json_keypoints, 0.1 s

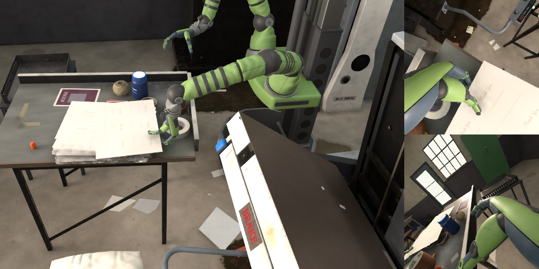R 575 -59 135, 32 86 -40, 94 -34 2, 118, tips 15 -28 141, 23 110 144, 6 110 144. L 745 520 52, 66 -35 -66, 58 -31 75, 28, tips 15 -20 147, 23 -62 144, 6 -62 144. Camera 780 1727 1120, -15 -74 -66, -99 16 4
{"right": {"points": [536.8, -162.8, 182.8, 509.9, -36.2, 133.8, 639.9, -82.7, 136.7], "thumb": [15.1, -27.7, 140.8], "index": [23.2, 110.2, 143.8], "middle": [6.2, 110.4, 143.8]}, "left": {"points": [665.2, 562.2, 131.4, 758.6, 512.5, 69.9, 730.8, 527.4, 34.2], "thumb": [15.3, -19.8, 146.6], "index": [22.9, -62.4, 143.7], "middle": [6.1, -62.4, 143.7]}}

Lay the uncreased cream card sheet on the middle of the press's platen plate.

{"right": {"points": [536.8, -162.7, 182.7, 510.0, -36.0, 133.7, 639.9, -82.6, 136.7]}, "left": {"points": [656.0, 568.4, 121.0, 754.1, 518.2, 69.8, 735.2, 527.8, 38.3], "thumb": [15.3, -25.1, 146.6], "index": [22.9, -57.5, 143.7], "middle": [6.1, -57.2, 143.7]}}
